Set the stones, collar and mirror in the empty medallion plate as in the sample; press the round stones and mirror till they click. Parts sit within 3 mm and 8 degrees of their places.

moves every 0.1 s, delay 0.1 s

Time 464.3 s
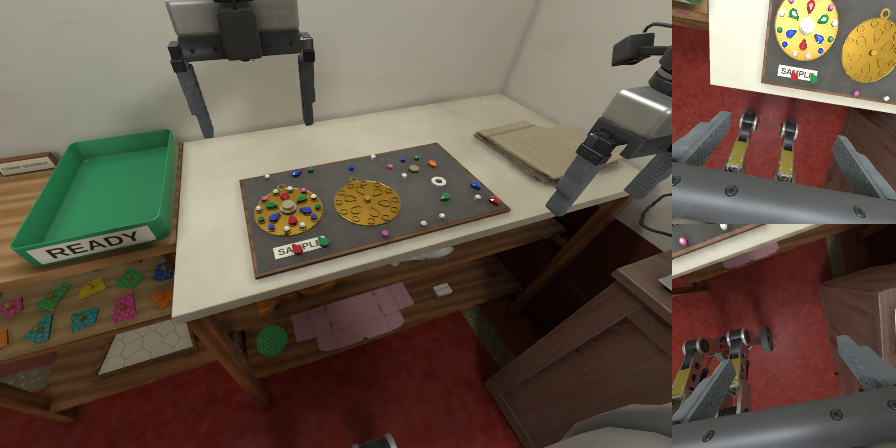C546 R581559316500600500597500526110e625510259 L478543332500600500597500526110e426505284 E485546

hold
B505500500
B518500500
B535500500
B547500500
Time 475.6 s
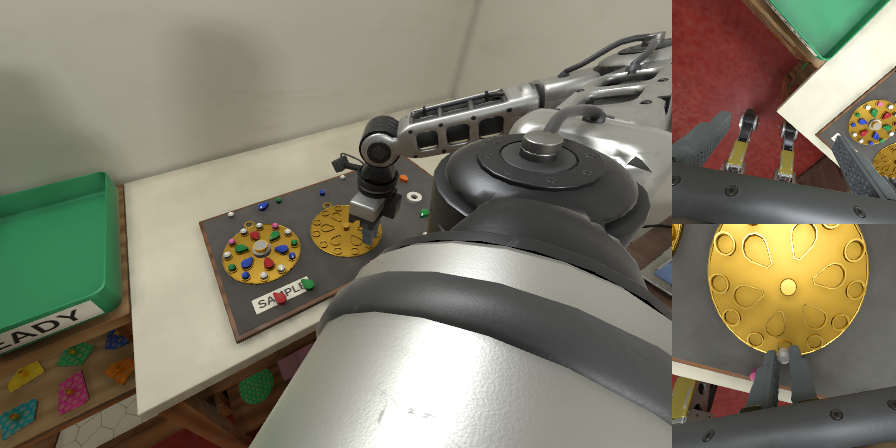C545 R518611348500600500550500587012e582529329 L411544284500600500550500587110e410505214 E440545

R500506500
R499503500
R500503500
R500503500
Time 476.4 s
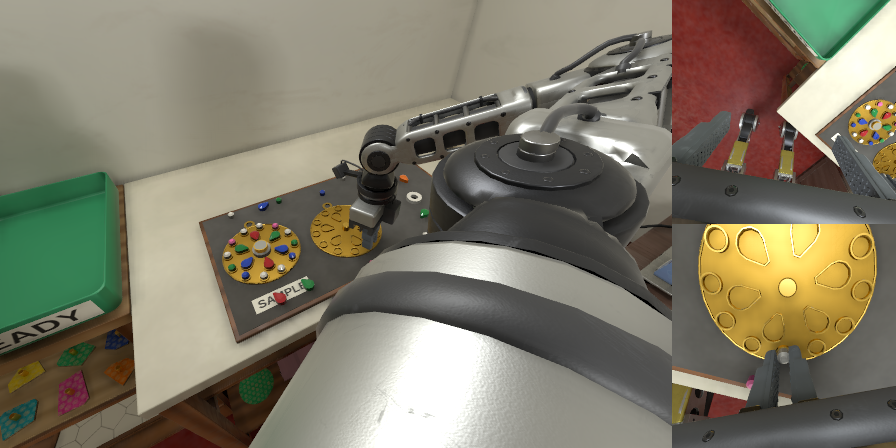C545 R519613349500600500550500587015e582529330 L411544284500600500550500587110e410505214 E440545

R500500500
R500492500
R500484498500500500505
R500484489
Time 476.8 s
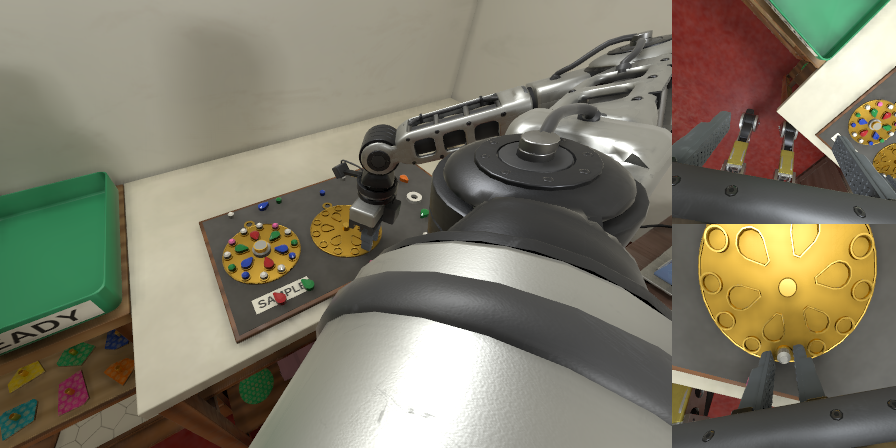C545 R519611348500600500550500587021e583528329 L411544284500600500550500587110e410505214 E440545

R501489479e509500490
R502496473e509501490
R501501473
R500507481
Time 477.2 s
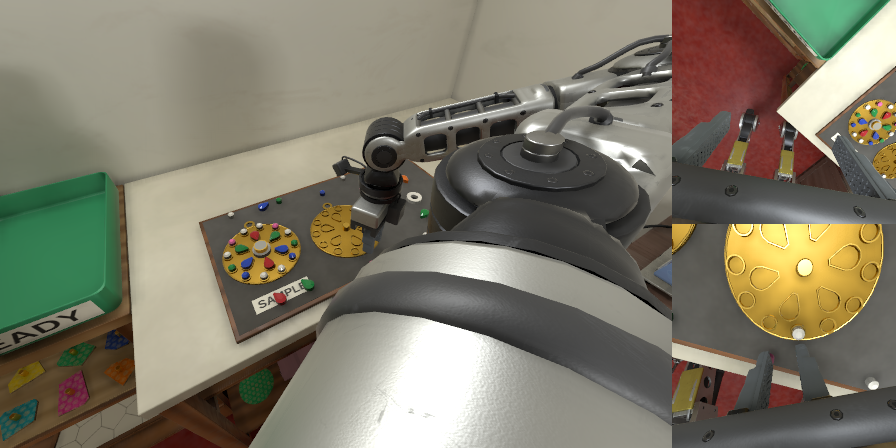C545 R519608340500600500550500587026e586528325 L412544284500600500550500587110e409505214 E440545

R500509489
R500507495
hold
hold
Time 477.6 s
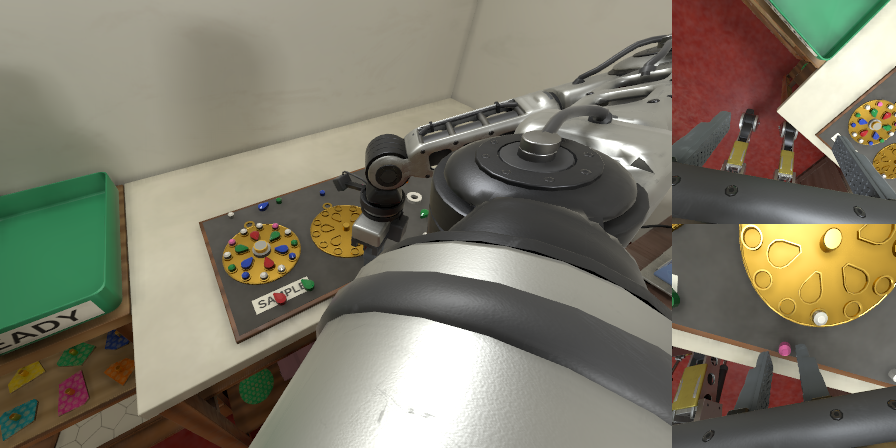C545 R519611335500600500550500587026e585528326 L411544284500600500550500587110e409505214 E440545

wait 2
R501505501
R501511502
R501511501
R500506500
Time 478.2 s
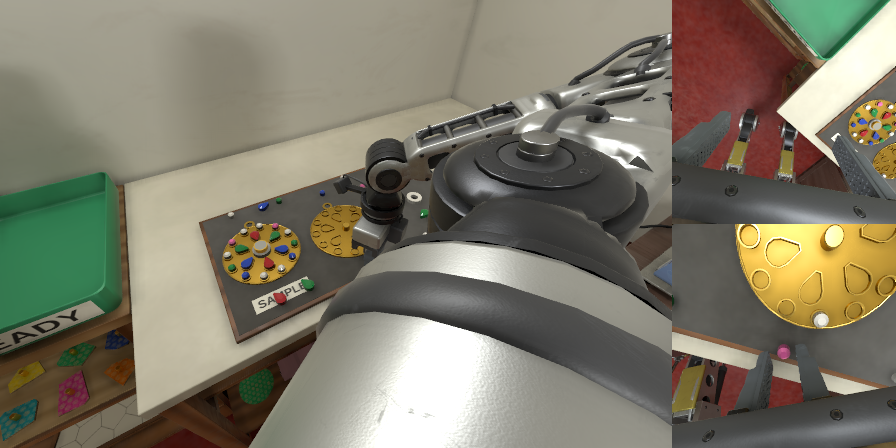C545 R519614336500600500550500587026e584528327 L411544284500600500550500587110e409505214 E440545

R500502500
R500501500
hold
R500500500500500500474
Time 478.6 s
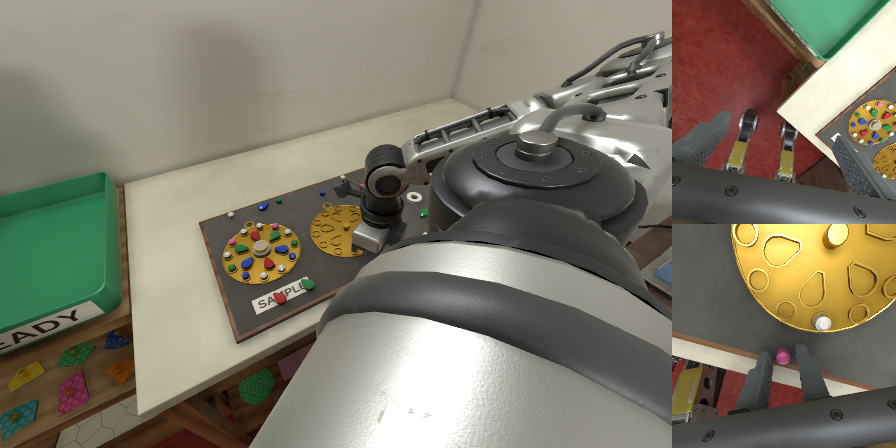C545 R519615336500600500550500587026e584528327 L411544284500600500550500587110e409505214 E440545

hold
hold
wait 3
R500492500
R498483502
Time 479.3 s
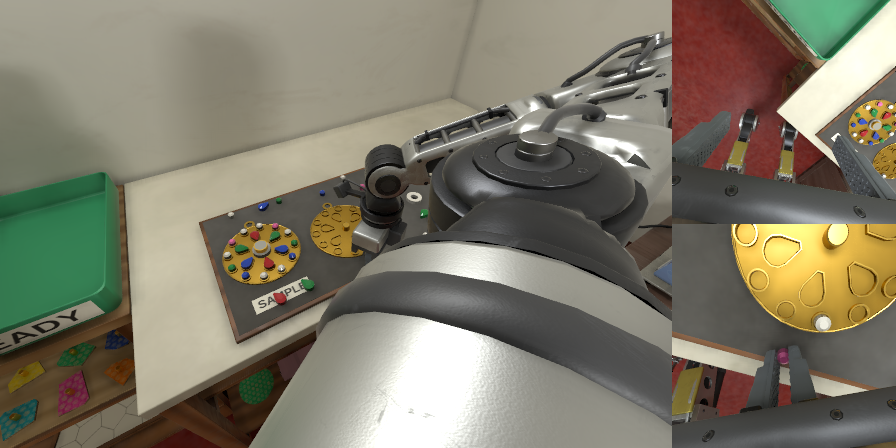C545 R519614336500600500550500587012e584528327 L411544284500600500550500587110e409505214 E440545

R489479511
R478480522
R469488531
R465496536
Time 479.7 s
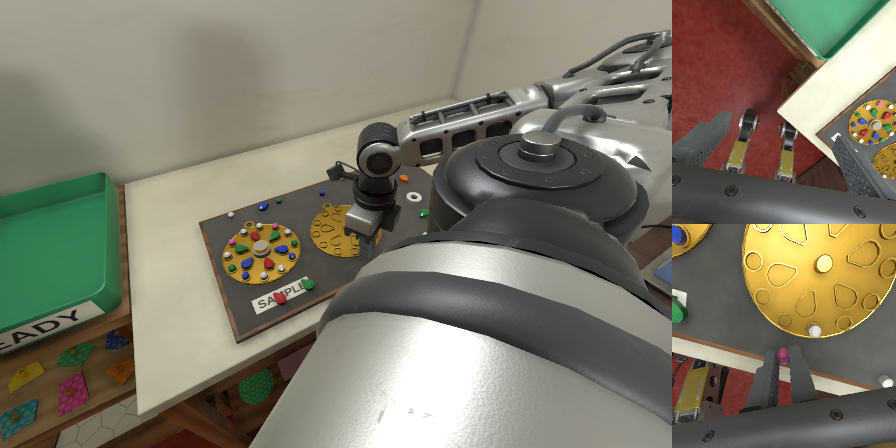C545 R513606342500600500550500587013e579529332 L411544284500600500550500587110e409505214 E440545

R463500538
R462500538
R465502535
R471505529
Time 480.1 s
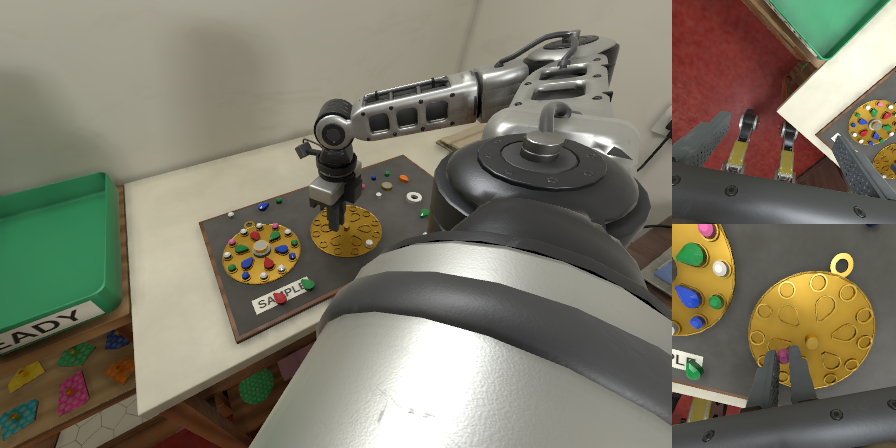C545 R497606358500600499550500587012e563532344 L412544284500600500550500587110e409505214 E440545

R481509520
R490510511
R497507504
hold
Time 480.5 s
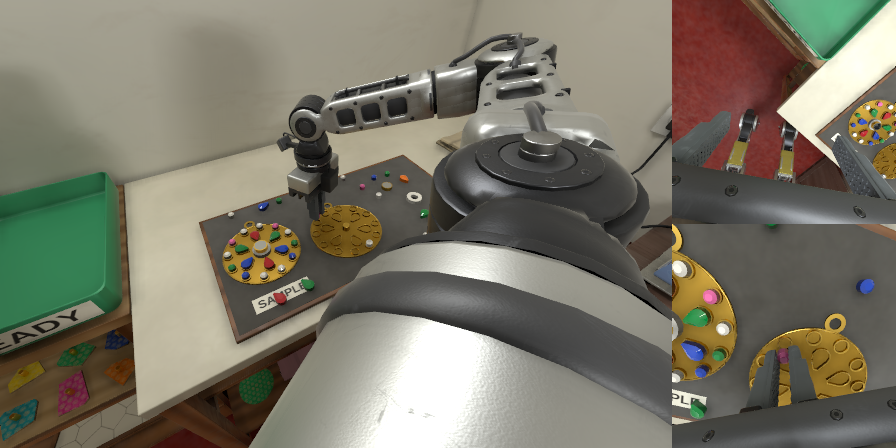C545 R490609365500600500550500587012e556533347 L411544284500600500550500587110e409505214 E440545

hold
hold
R500506500
R501511501
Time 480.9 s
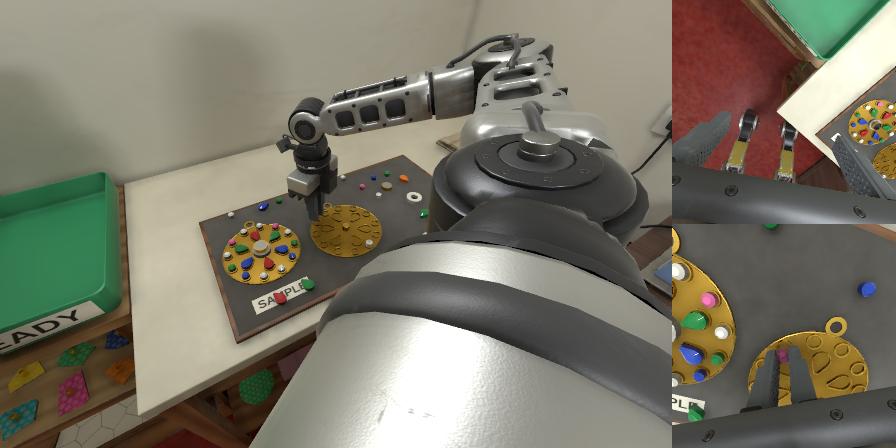C545 R490610365500600500550500587012e556533347 L411544284500600500550500587110e409505214 E440545

R501510501
R500506500
R500504499
R500503500
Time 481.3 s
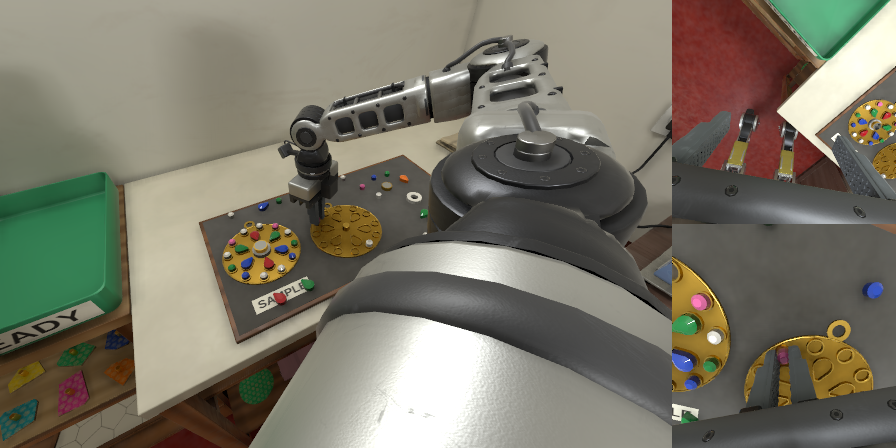C545 R490613365500600500550500587012e556533348 L411544284500600500550500587110e409505214 E440545

R500502500
hold
hold
R500502500500500500510
R500502500500500500509
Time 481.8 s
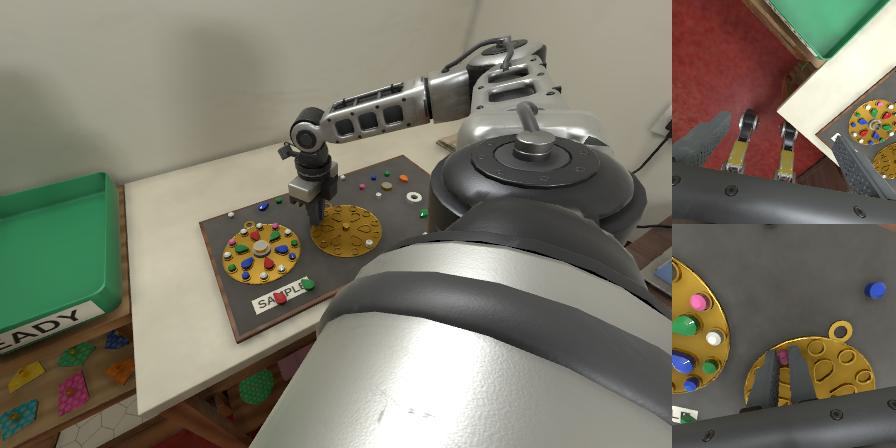C545 R490614365500600500550500587022e556534348 L411544284500600500550500587110e409505214 E440545

hold
hold
R500495500
R500487500
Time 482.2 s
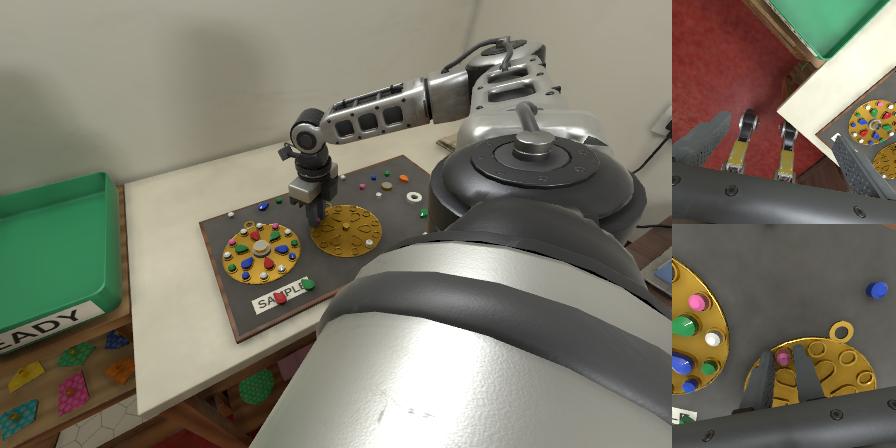C545 R490613365500600500550500587021e556533348 L411544284500600500550500587110e409505214 E440545

R506483504500500500505
R516484510
R527489517
R534495522
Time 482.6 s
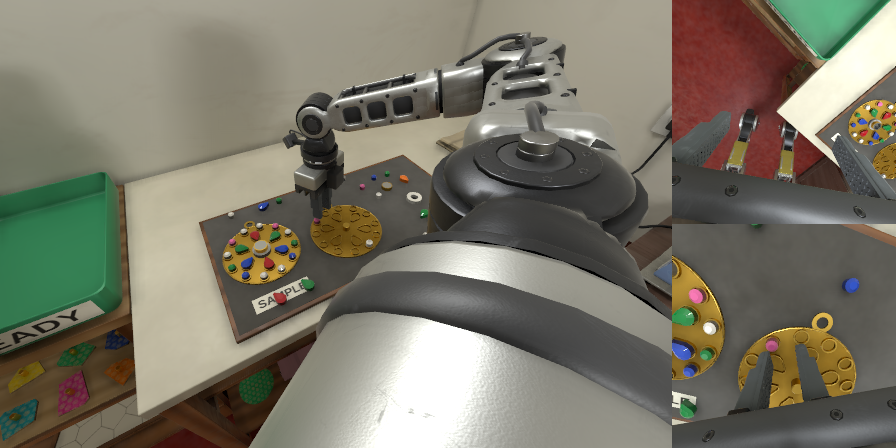C545 R495608368500600500550500587026e559532346 L411544284500600500550500587110e410505214 E440545

R537499524e520499488
R538500524e519501488 Le500502500
R539500524
R538500524
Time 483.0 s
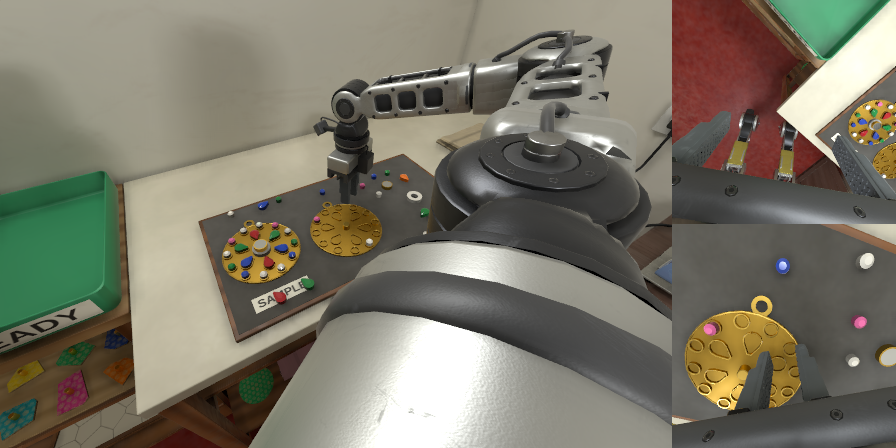C545 R512606379500600500550500587026e570531340 L411544284500600500550500587110e410505214 E440545

R537502523
R533504521
R525507515
R515510509
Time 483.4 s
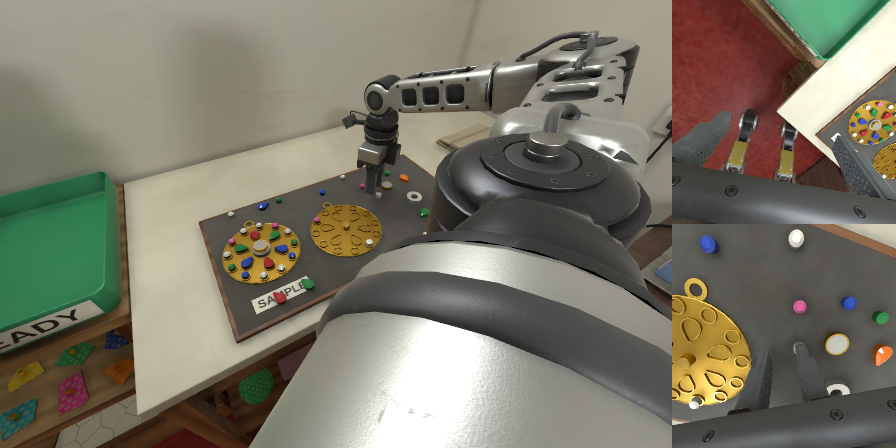C545 R525608387500600500550500587026e572531338 L411544284500600500550500587110e409505214 E440545

R506509505
hold
R500501500
hold
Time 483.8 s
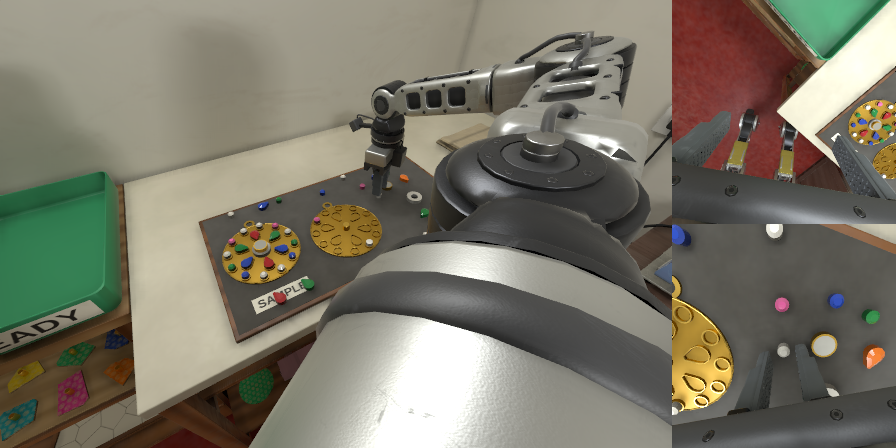C545 R528610389500600500550500587026e572530338 L411544284500600500550500587110e409505214 E440545

hold
R500506500
R500511500
R500510500
R500506500
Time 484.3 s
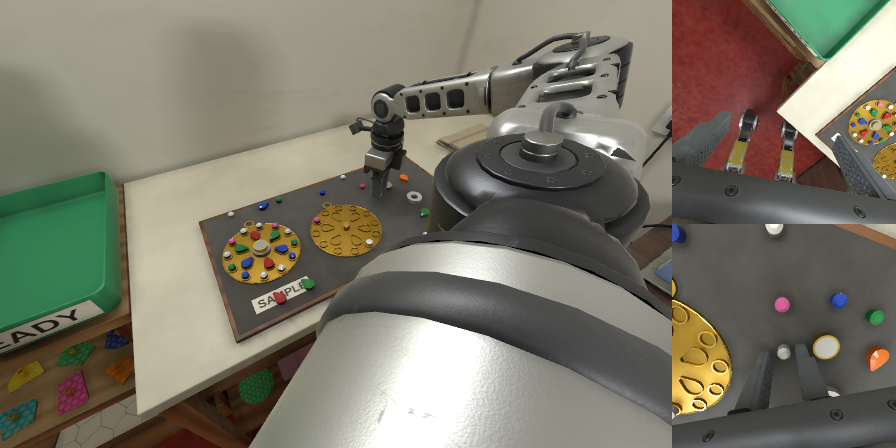C545 R528613389500600500550500587026e571531339 L411544284500600500550500587110e409505214 E440545

hold
hold
hold
R500500500500500500474
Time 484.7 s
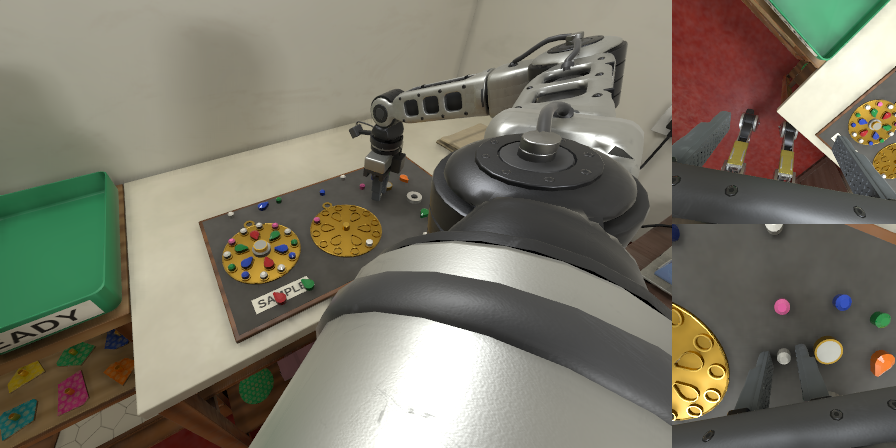C545 R528614389500600500550500587026e571531339 L411544284500600500550500587110e410505214 E440545

hold
hold
hold
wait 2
R500492500
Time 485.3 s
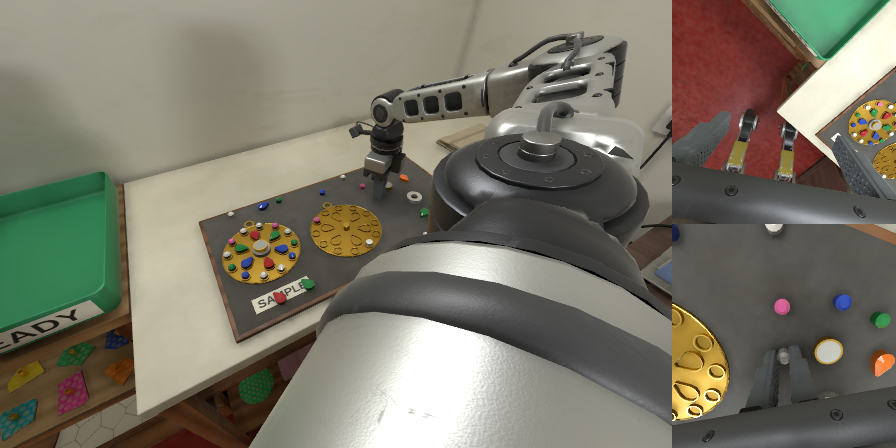C545 R528614389500600500550500587012e571531339 L411544284500600500550500587110e410505214 E440545

R499484497
R492480486
R485482473e512500491
R481490466e510501492
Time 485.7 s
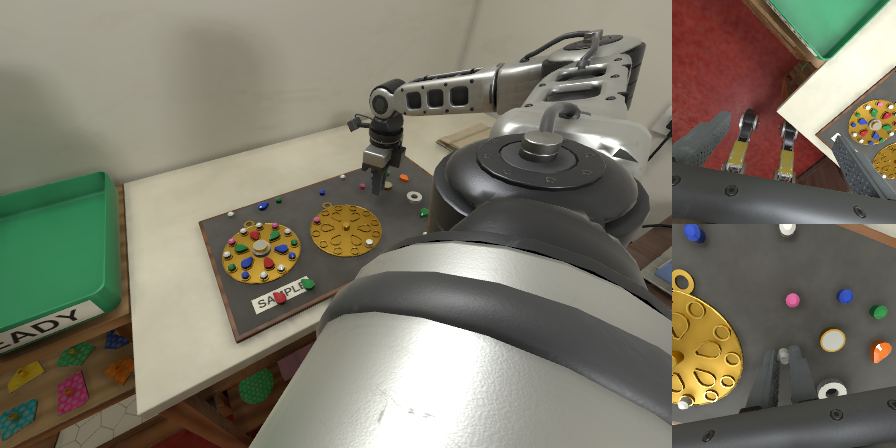C545 R525607383500600500550500587012e575530336 L411544284500600500550500587110e410505214 E440545

R482499466e507501496
R487507475
R493510487
R497507495
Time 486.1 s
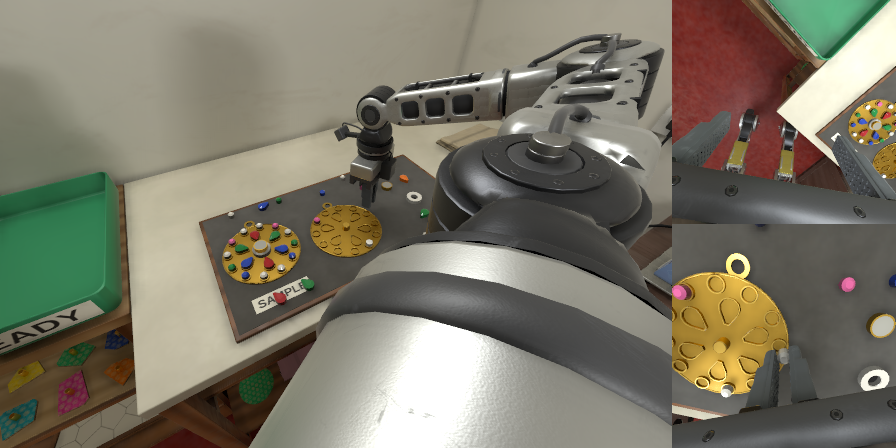C545 R519609373500600500550500587012e576530335 L412544284500600500550500587110e409505214 E440545

hold
hold
R500500500
R500501500
R500506500
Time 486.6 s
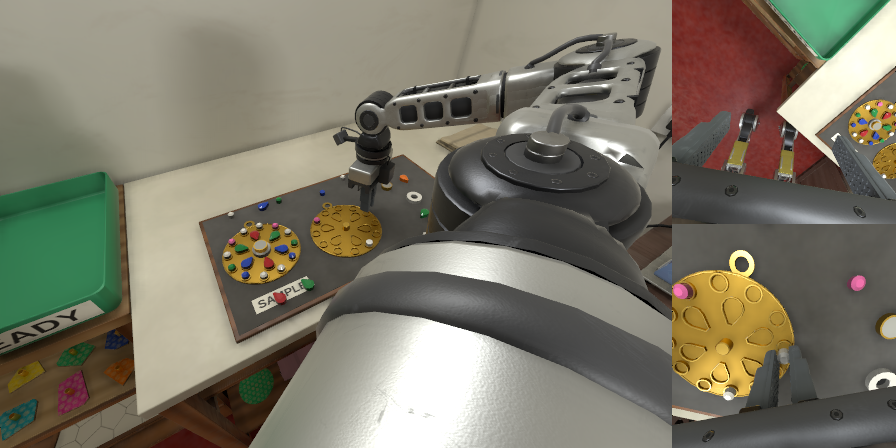C545 R519609372500600500550500587012e576530335 L411544284500600500550500587110e409505214 E440545

R500510501
R500510501
R500506500
R500504500
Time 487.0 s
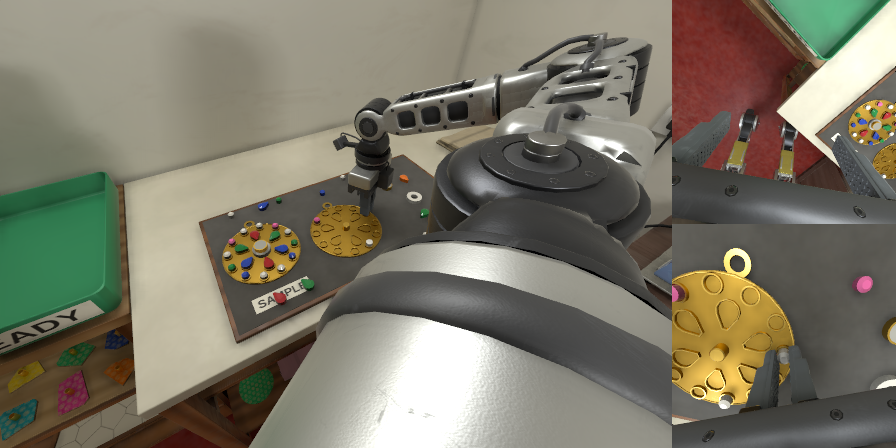C545 R519613373500600500550500587012e575530336 L411544284500600500550500587110e409505214 E440545

R500503500
hold
R500503500
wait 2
R500503500500500500510
R500503500500500500509
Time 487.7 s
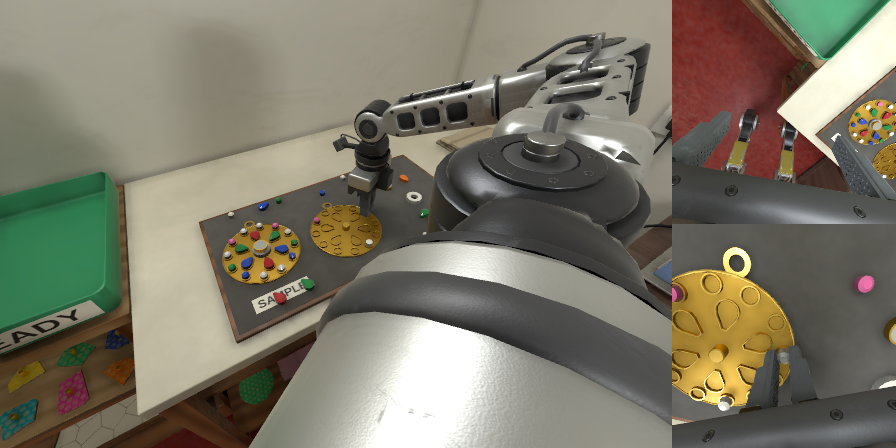C545 R519613373500600500550500587013e575530337 L411544284500600500550500587110e409505214 E440545

hold
hold
R500496500
R500488500
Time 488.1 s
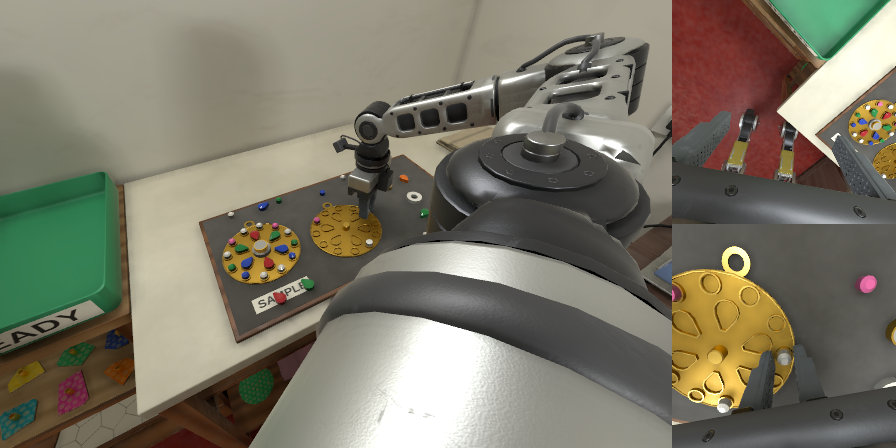C545 R519613372500600500550500587021e575530336 L411544284500600500550500587110e409505214 E440545

R500483512500500500505
R499485532
R498491547
R498499553
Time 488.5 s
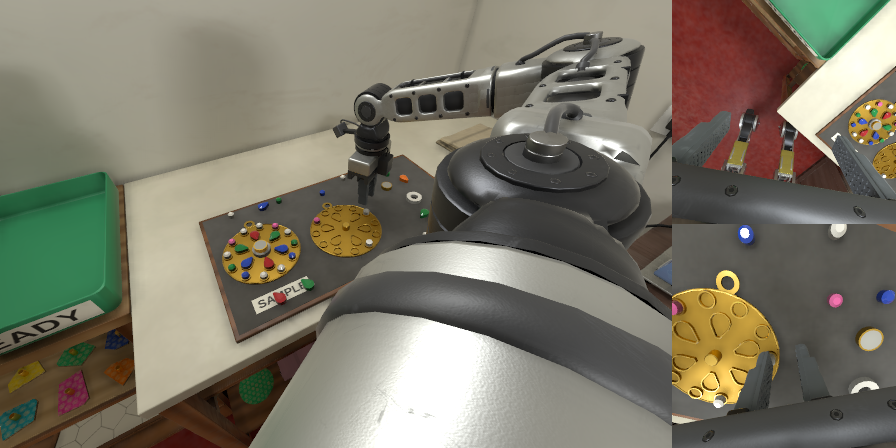C545 R518607384500600500550500587026e571531339 L412544284500600500550500587110e409505214 E440545

R498505545
R499509528
R500509513
R501505505
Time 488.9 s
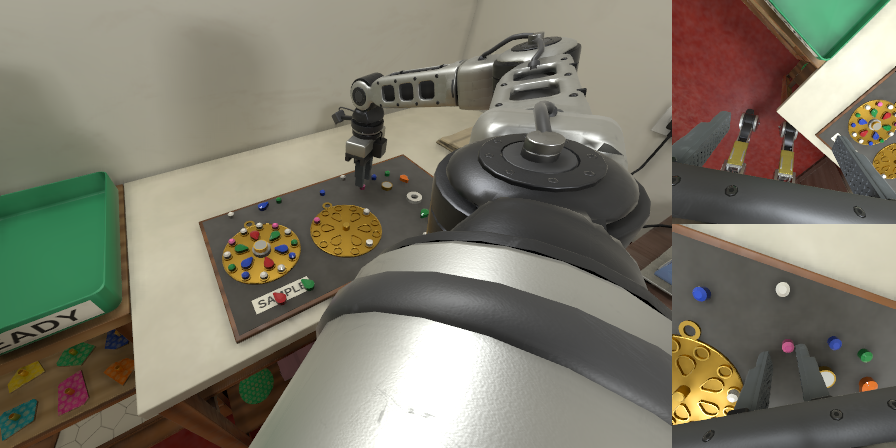C545 R518610397500600500550500587026e562532345 L412544284500600500550500587110e409505214 E440545

hold
hold
R500505500
R500510500
R500510499
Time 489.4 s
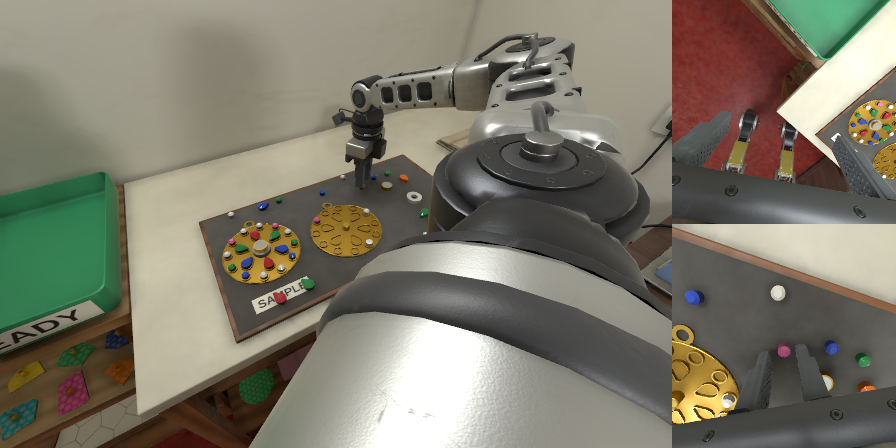C545 R518612398500600500550500587026e561532345 L411544284500600500550500587110e409505214 E440545

R500507499
R500503500
hold
hold
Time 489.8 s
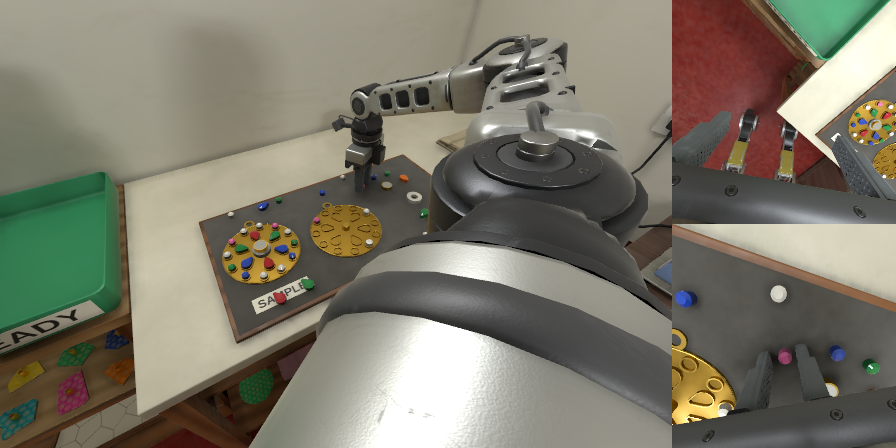C545 R518614397500600500550500587026e560533346 L411544284500600500550500587110e409505214 E440545

R500500500500500500474
hold
hold
hold
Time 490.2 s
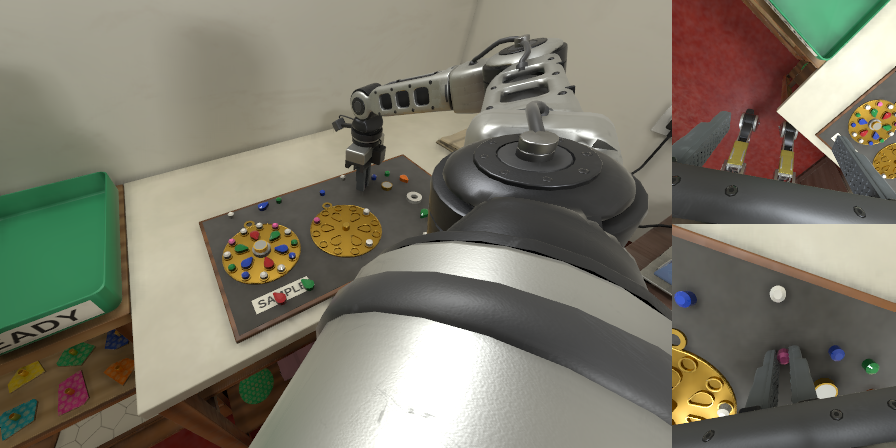C545 R518614397500600500550500587012e560533346 L411544284500600500550500587110e409505214 E440545

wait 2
R500492500
R499484497
R494479483
R489481467
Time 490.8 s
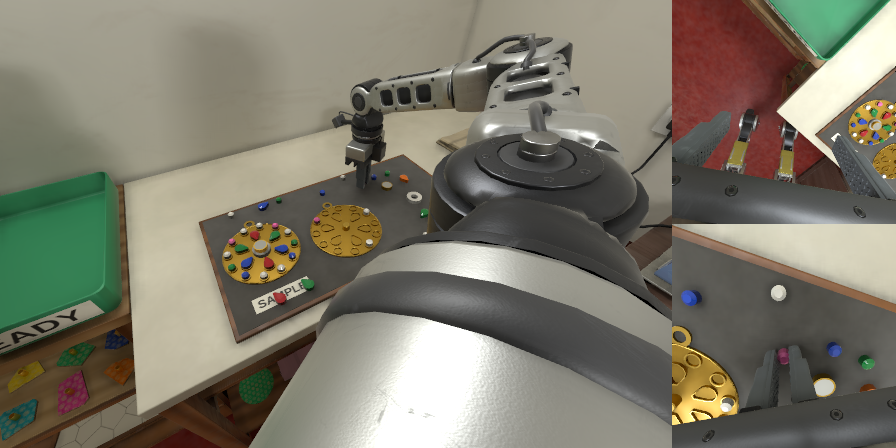C545 R518610396500600500550500587012e563532344 L411544284500600500550500587110e409505214 E440545

R486490457
R486500457
R490507469
R494510484
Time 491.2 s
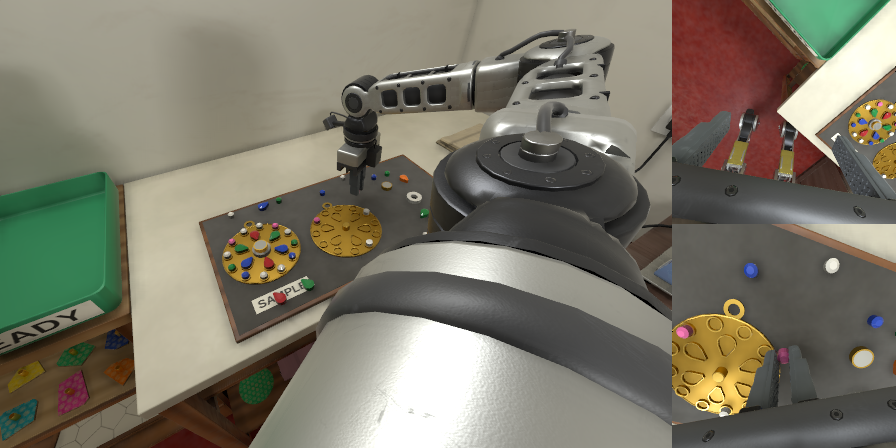C545 R512607379500600501550499587012e569530341 L411544284500600500550500587110e409505214 E440545

R498507494
R499503498
hold
hold
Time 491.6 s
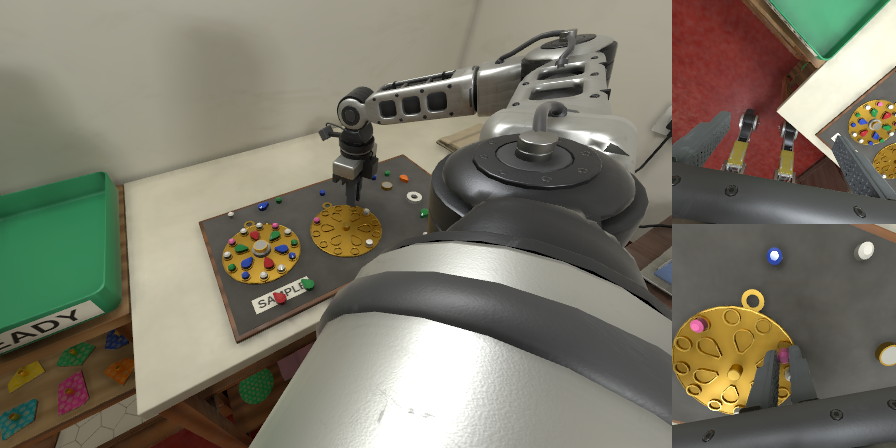C545 R511609377500600500550500587012e569531341 L412544284500600500550500587110e409505214 E440545

R500506501
R500511501
R500510500
R500505500
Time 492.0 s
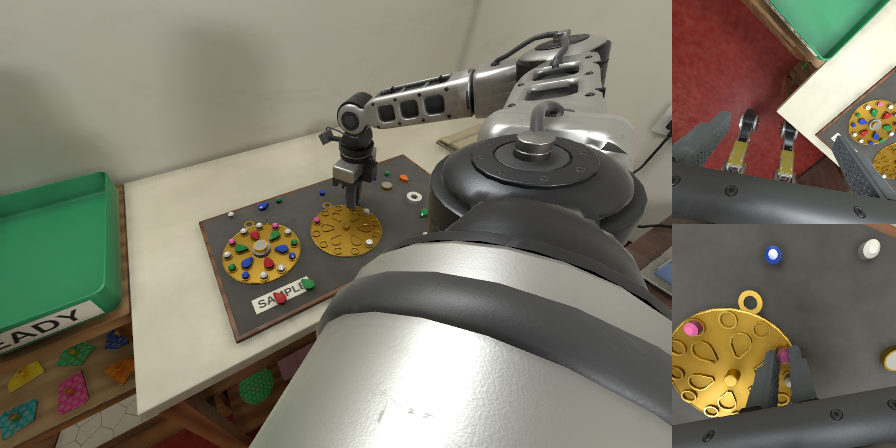C545 R511613377500600500550500587012e568531341 L412544284500600500550500587110e409505214 E440545

R500503500
R500504500
hold
hold
R500503501500500500510
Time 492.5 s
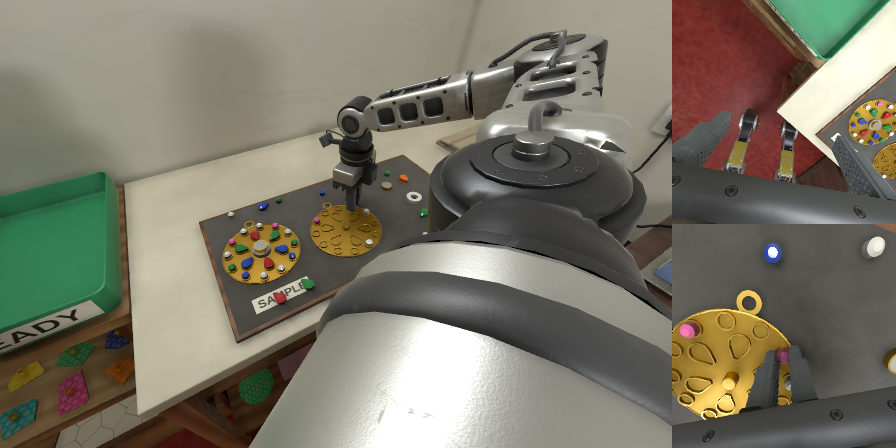C545 R511613377500600500550500587012e567531342 L411544284500600500550500587110e409505214 E440545

R500503501500500500509
hold
R500500500
R500499500
R500492500
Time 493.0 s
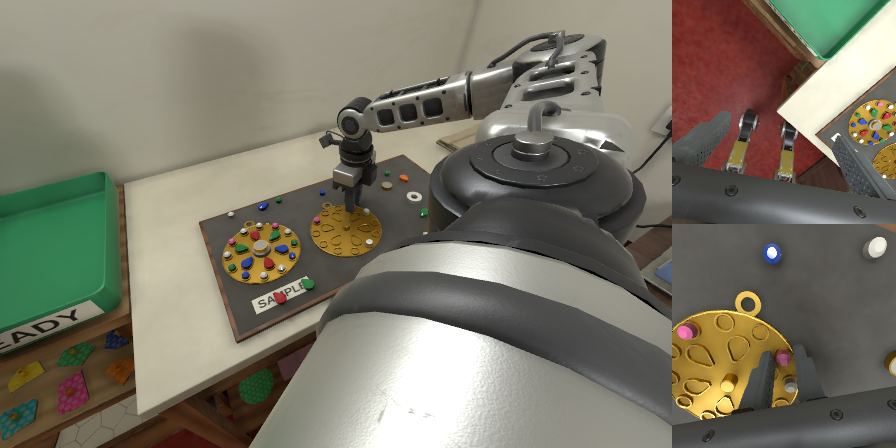C545 R511614377500600500550500587021e567531342 L411544284500600500550500587110e409505214 E440545

R500484502500500500505e505502497
R497483516
R494487532
R492493545
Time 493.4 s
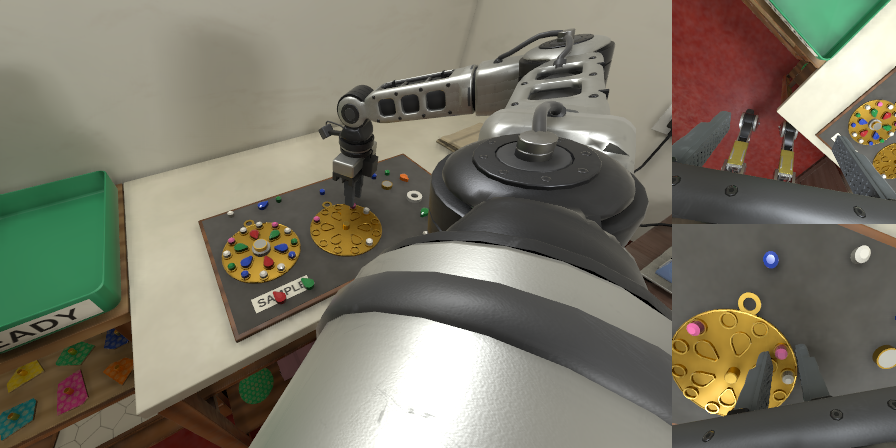C545 R510607382500600500550500587026e565531343 L411543284500600500550500587110e410505214 E440545

R492498551e466502518
R492502549e462502518
R492505543e462502515
R495508529
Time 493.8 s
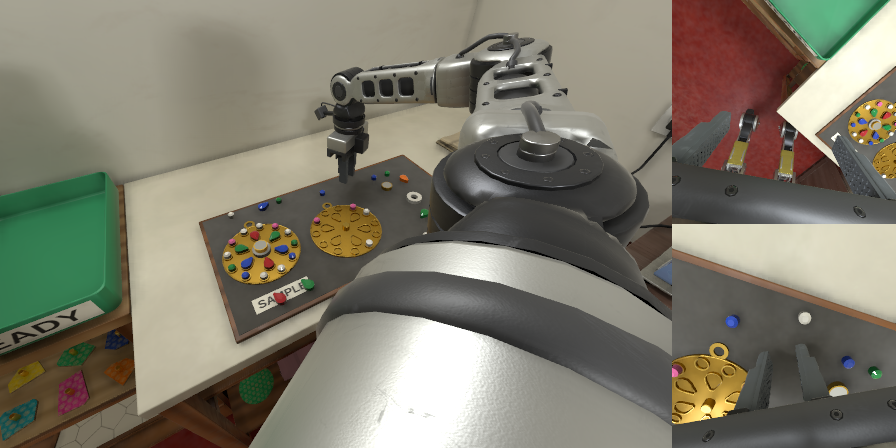C545 R507608402500600499550501587026e550534350 L412544284500600500550500587110e409506214 E440545

R497509516
R500507506
R500503502
hold
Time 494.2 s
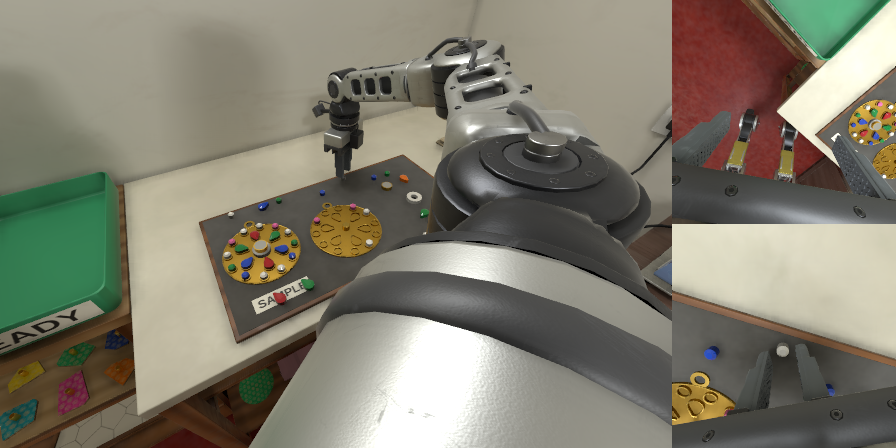C545 R506610408500600500550500587026e545534351 L411544284500600500550500587110e409505214 E440545

hold
R500506499
R499511497
R499511498
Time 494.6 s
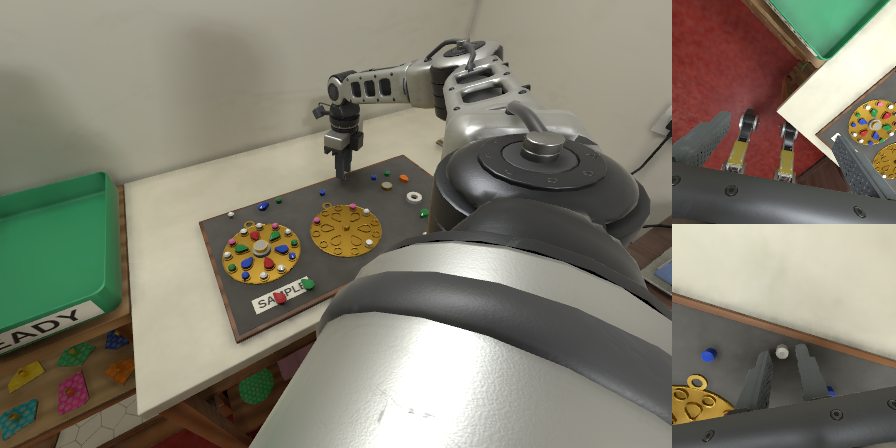C545 R506613407500600500550500587026e545535351 L411544284500600500550500587110e409505214 E440545

R500506499
R500503500
hold
hold
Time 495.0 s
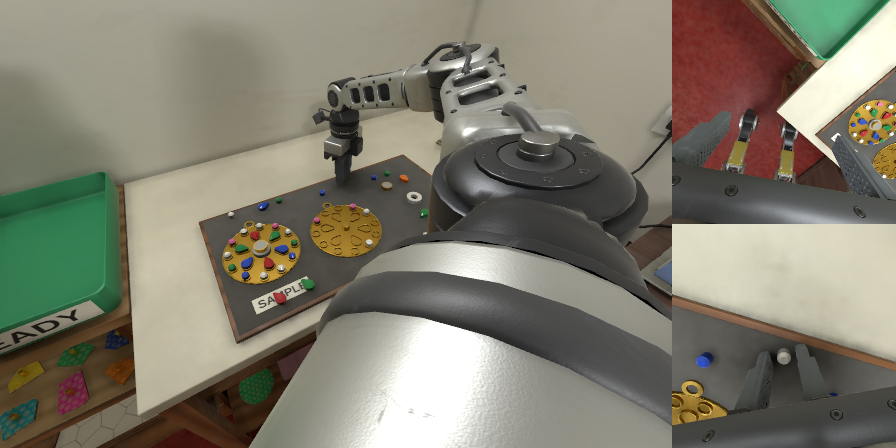C545 R506615407500600500550500587026e544536351 L411544284500600500550500587110e409505214 E440545

R500499500500500500474
hold
hold
hold
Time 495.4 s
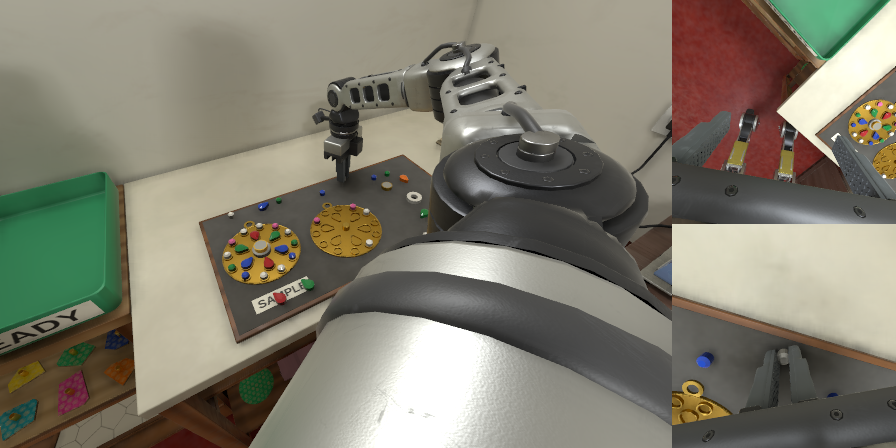C545 R506615407500600500550500587012e544535351 L411544284500600500550500587110e409505214 E440545

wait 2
R500492500
R500484497
R498479484
R497481469
